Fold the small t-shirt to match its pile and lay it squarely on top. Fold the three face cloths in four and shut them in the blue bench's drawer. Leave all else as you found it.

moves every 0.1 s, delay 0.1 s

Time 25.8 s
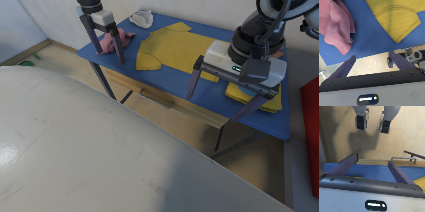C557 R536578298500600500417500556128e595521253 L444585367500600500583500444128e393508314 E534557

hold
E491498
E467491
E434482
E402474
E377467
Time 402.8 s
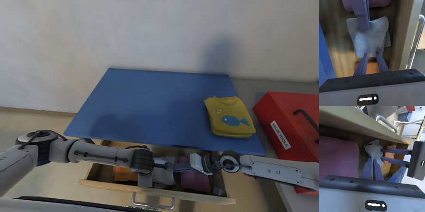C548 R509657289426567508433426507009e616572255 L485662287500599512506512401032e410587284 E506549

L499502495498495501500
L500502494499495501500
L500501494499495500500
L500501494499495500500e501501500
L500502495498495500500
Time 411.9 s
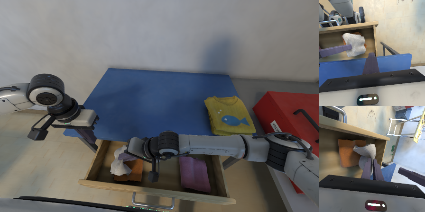C548 R457636294429570507430429507009e579580279 L431616305500600500400500507000e367545265 E506549

R518501498500500501500
R518500498500500501500
R519500498500500501500
R518500498500500501500
R518500498500500502500
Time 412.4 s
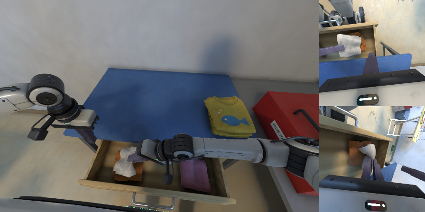C548 R468636293428569507432427507009e590579275 L431616305500600500400500507000e367545265 E506549

R517500498
R516500499500500501500
R509499499
R503500500
R500500500
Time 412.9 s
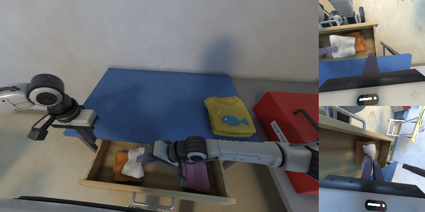C548 R476636292426567508433426507009e598576272 L431616305500600500400500507000e367545265 E506549

hold
R500500500
hold
R500500500500500501500
hold
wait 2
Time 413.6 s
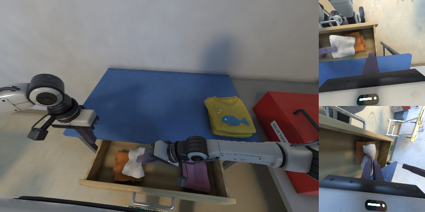C548 R476636292426567508433426507009e598576272 L431616305500600500400500507000e367545265 E506549

hold
R508501499
R517502498
R521503498
R520503498
R519504498
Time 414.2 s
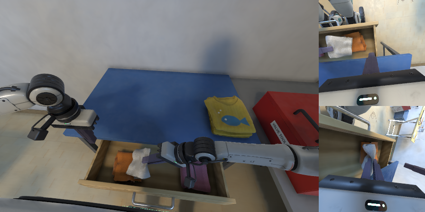C548 R483637291426567508434426507009e603574269 L431616305500600500400500507000e367545265 E506549

R519505498
R520506498
R520507498e512489494
R519507498
R519508498
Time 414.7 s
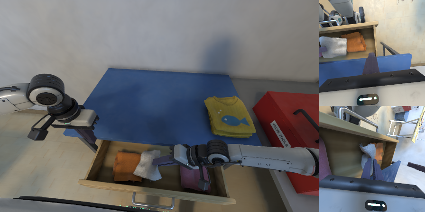C548 R493641290426567508434425507009e610570265 L431616305500600500400500507000e367545265 E506549

R518510497
R517510498
R516511499
R515512499
R513512498
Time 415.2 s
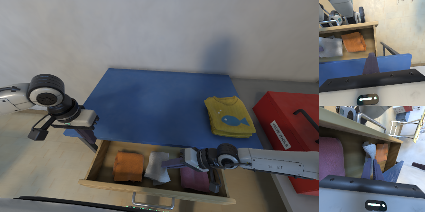C548 R503646289426567508434426507009e615566261 L431616305500600500400500507000e367545265 E506549

R512511499
R507507499
R502503499
hold
hold
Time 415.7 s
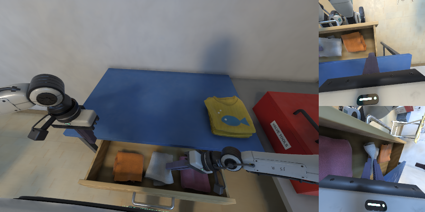C548 R507650289426567508433426507009e616566259 L431616305500600500400500507000e367545265 E506549

hold
R494491500498501497500
R489482500497502494500
R488478501497503492500
R489480501496503493500
R490481501496503493500
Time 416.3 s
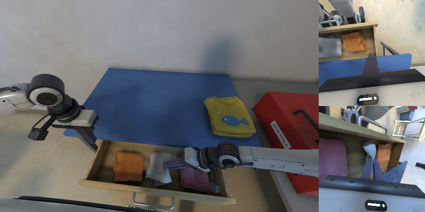C548 R503643289433573507427432512009e614565264 L431616305499600500400500507000e367545265 E506549

R491483500496504493500
R492485501495507493500
R494489501494510493500
R495492500493512494500
R496493500493512494500
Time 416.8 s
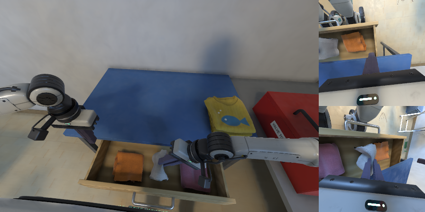C548 R499636289442581507422443525009e610564269 L431616305499600500400499507000e367545265 E506549

R497494500493512494500
R496493500493512494500
R496493500493512494500
R497493500493512494500
R497494500493512494500e484496514
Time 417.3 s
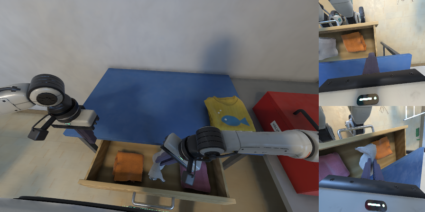C548 R497632289454588508424456548009e602565275 L431616305499600500400499507000e367545265 E506549

R497494500493512494500
R497494500493512494500
R497493500493512494500
R497494499493512494500
R497495499493512494500
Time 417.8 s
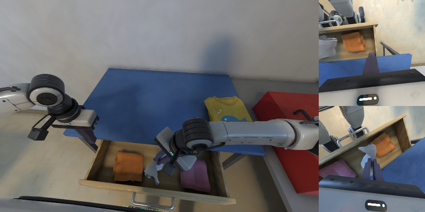C548 R495628290465594505434471569009e594564282 L431616305499600500400499507000e367545265 E506549

R498496500495513495500
R498497500496513497500
R498498501497514498500
R499499500497514499500
R499500500497514499500
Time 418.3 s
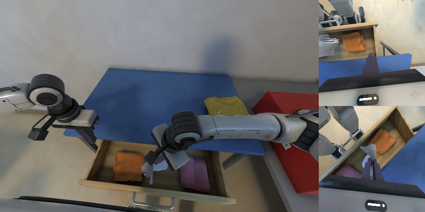C548 R494626289474596504451483585009e587563286 L431616305499600500400499507000e367545265 E506549

R499500500496514498500
R499499501496514498500
R498499500497514498500
R498499500497514498500
R499499500497514498500
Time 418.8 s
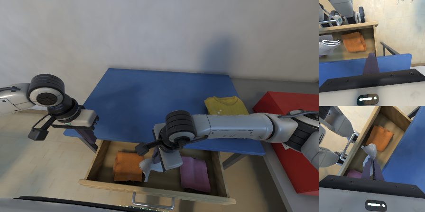C548 R493626290478597504474490596009e583565286 L431616305499600500400500507000e367545265 E506549

R499500500497514498500
R499500500497514498500
R499499500496514499500
R499499500496514499500
R499499500497514498500
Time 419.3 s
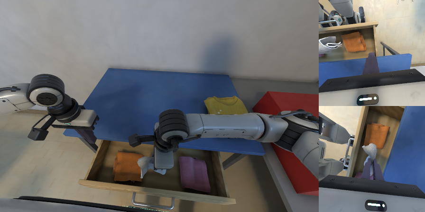C548 R493626290482598503500497600009e580567287 L431616305500600500400500507000e367545265 E506549

R498499500497514498500
R498499500497514498500
R499500500497514499500
R499500500497514500500
R498500500497513502500
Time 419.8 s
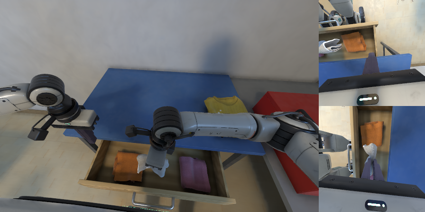C548 R492625290486599502526502597009e576568287 L431616305500600500400500507000e367545265 E506549

R498501500497513503500
R498501500497514504500
R498500500497514504500
R498500500496514503500
R498501500496514503500
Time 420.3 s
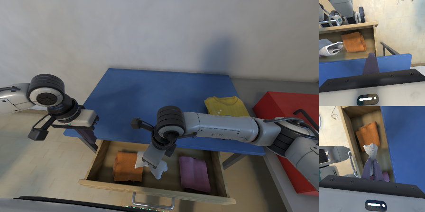C548 R491626290480598500551510585009e578572285 L431616305500600500400500507000e367545265 E506549

R498501500497514503500
R498501500497514503500
R498500501497514503500
R498500501497514504500
R498500500497514504500
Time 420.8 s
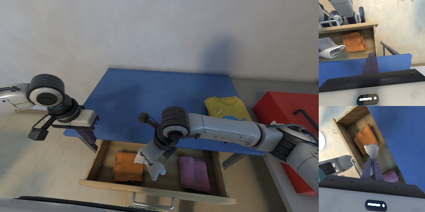C548 R490626290475597500569518570009e580575283 L431616305500600500400500507000e367545265 E506549

R498501500497514503500
R498501501497514503500
R498501501497514503500
R499501500497514503500
R498501501497514503500
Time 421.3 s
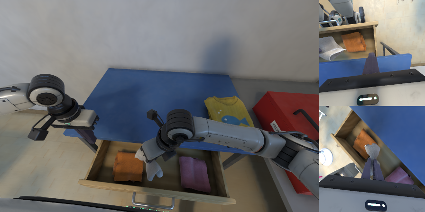C548 R489626290469595502583526549009e582579279 L431616305500600500400500507000e367545265 E506549

R497501500496513504500
R497502501496512506500
R497503501496511509500
R496503501495511511500
R495504500495510511500
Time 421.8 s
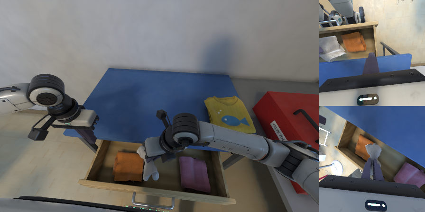C548 R487627290461592503589537527009e586583274 L431616305500600500400500507000e367545265 E506549

R494504500495510511500
R495504501495510511500
R496504501495510511500
R495503501495510511500
R495503501496510511500
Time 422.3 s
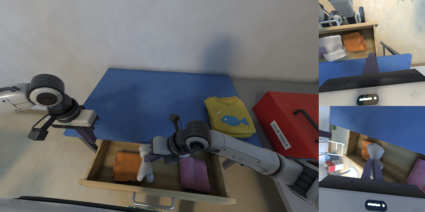C548 R485630291443582504582556506009e592589264 L431616305500600500400500507000e367545265 E506549

R496503502496510510500
R498502501497506506500
hold
hold
hold
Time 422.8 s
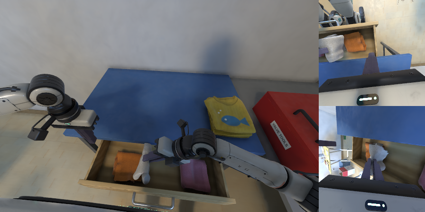C548 R483631291434575507574567492009e596593256 L431616305500600500400500507000e367545265 E506549

hold
hold
hold
hold
hold
